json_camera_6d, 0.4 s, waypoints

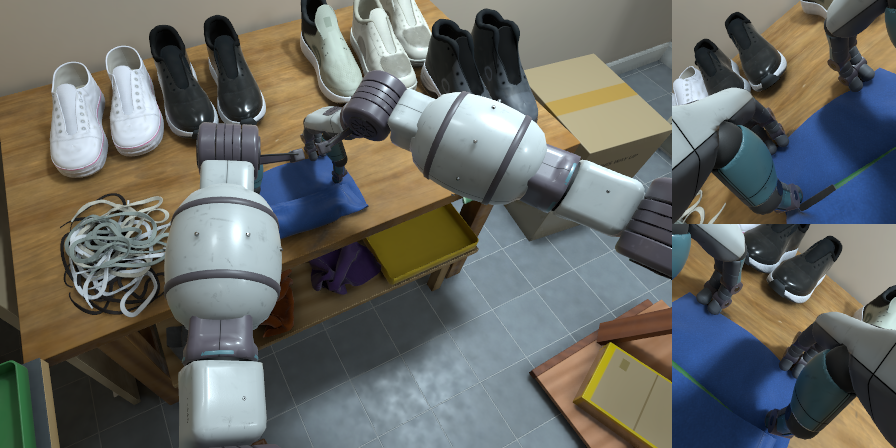R -20 -125 944, 0 58 82, -56 -68 48, 58, tips 21 19 153, 30 98 155, 6 97 154. L -170 -70 904, -1 58 81, 30 78 -55, 56, tips 21 -20 153, 30 -97 154, 6 -96 154. Base. Camera 1495, 1 -56 -83
{"right": {"position": [-0.020, -0.125, 0.944], "rotation": [-0.831, 0.454, -0.321, -0.556, -0.678, 0.480], "gripper": 0.058, "thumb": [0.021, 0.019, 0.153], "index": [0.030, 0.098, 0.155], "middle": [0.006, 0.097, 0.154]}, "left": {"position": [-0.170, -0.070, 0.904], "rotation": [0.955, -0.235, 0.182, 0.297, 0.778, -0.554], "gripper": 0.056, "thumb": [0.021, -0.020, 0.153], "index": [0.030, -0.097, 0.154], "middle": [0.006, -0.096, 0.154]}, "base": [0.000, 0.000, 0.000]}

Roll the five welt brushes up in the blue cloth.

{"right": {"position": [-0.018, -0.120, 0.944], "rotation": [-0.831, 0.456, -0.317, -0.556, -0.667, 0.496], "gripper": 0.043, "thumb": [0.021, 0.026, 0.153], "index": [0.030, 0.090, 0.155], "middle": [0.006, 0.088, 0.154]}, "left": {"position": [-0.167, -0.064, 0.905], "rotation": [0.955, -0.238, 0.178, 0.297, 0.764, -0.573], "gripper": 0.041, "thumb": [0.021, -0.028, 0.153], "index": [0.030, -0.090, 0.154], "middle": [0.006, -0.087, 0.154]}, "base": [0.000, 0.000, 0.000]}
